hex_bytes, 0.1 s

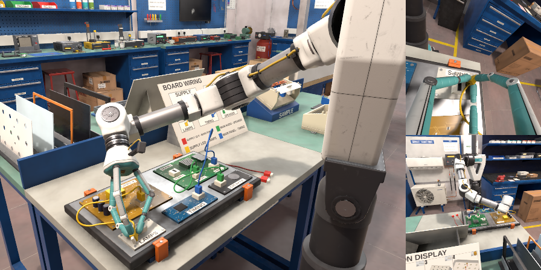R -146 458 572, 28 63 -72, -91 -7 -42, 10, tips 0 -12 199, 9 5 199, -10 6 198. Base. Camera 1377, 1 37 93, 100 -2 0

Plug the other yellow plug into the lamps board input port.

800800800800800800FFF800800800800800800800800800800800800
